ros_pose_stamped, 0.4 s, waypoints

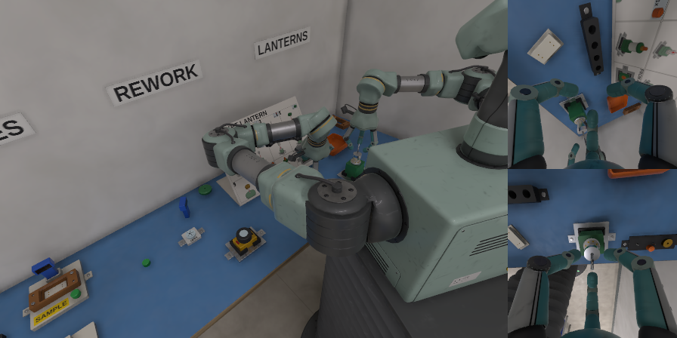R 502 -135 149, 4 0 -100, -14 -99 -1, 40, tips 0 -28 146, 25 14 147, -24 14 146. L 481 55 136, 39 -14 -91, 71 67 20, 46, tips 0 31 132, 26 -15 133, -27 -15 132. Base. Camera -199 376 717, 77 -12 -63, -23 -97 -10
right_pose: {position: {x: 0.5023, y: -0.1352, z: 0.1489}, orientation: {x: -0.997, y: 0.071, z: -0.021, w: 0.003}}
right_gripper: {position: 0.0404}
right_thumb: {thumb_x: 0.0000, thumb_y: -0.0282, thumb_z: 0.1464}
right_index: {index_x: 0.0250, index_y: 0.0138, index_z: 0.1470}
right_middle: {middle_x: -0.0241, middle_y: 0.0139, middle_z: 0.1461}
left_pose: {position: {x: 0.4806, y: 0.0548, z: 0.1360}, orientation: {x: 0.406, y: 0.889, z: 0.018, w: 0.211}}
left_gripper: {position: 0.0458}
left_thumb: {thumb_x: 0.0000, thumb_y: 0.0308, thumb_z: 0.1321}
left_index: {index_x: 0.0265, index_y: -0.0151, index_z: 0.1325}
left_middle: {middle_x: -0.0273, middle_y: -0.0155, middle_z: 0.1324}
base: {forward: 0.0000, left: 0.0000, turn_left: 0.000}

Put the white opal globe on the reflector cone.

right_pose: {position: {x: 0.4999, y: -0.1354, z: 0.2237}, orientation: {x: -0.946, y: 0.269, z: -0.164, w: 0.080}}
right_gripper: {position: 0.0407}
right_thumb: {thumb_x: 0.0000, thumb_y: -0.0283, thumb_z: 0.1464}
right_index: {index_x: 0.0255, index_y: 0.0143, index_z: 0.1469}
right_middle: {middle_x: -0.0247, middle_y: 0.0144, middle_z: 0.1461}
left_pose: {position: {x: 0.4804, y: 0.0549, z: 0.1362}, orientation: {x: 0.406, y: 0.889, z: 0.018, w: 0.211}}
left_index: {index_x: 0.0267, index_y: -0.0151, index_z: 0.1326}
left_middle: {middle_x: -0.0275, middle_y: -0.0153, middle_z: 0.1323}
base: {forward: 0.0000, left: 0.0000, turn_left: -0.001}
